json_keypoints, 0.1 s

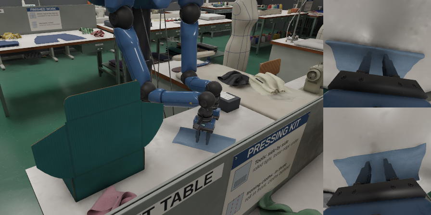R 499 -29 40, -3 6 -100, -85 -53 -1, 37. L 444 60 41, 5 -9 -99, 85 53 -1, 34. Base. Camera 1158 -789 724, -70 54 -46, 60 80 3
{"right": {"points": [502.6, -36.6, 160.0, 523.1, -14.1, 40.4, 474.6, -44.4, 40.1]}, "left": {"points": [438.3, 71.6, 160.2, 467.2, 74.6, 40.8, 421.6, 46.3, 41.1]}, "base": [0.0, 0.0, 0.000]}

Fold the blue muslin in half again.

{"right": {"points": [500.4, -31.9, 143.8, 521.8, -11.2, 24.1, 473.2, -41.3, 23.8]}, "left": {"points": [438.5, 71.6, 143.9, 468.4, 75.1, 24.4, 420.7, 45.9, 24.8]}, "base": [0.0, -0.1, 0.000]}
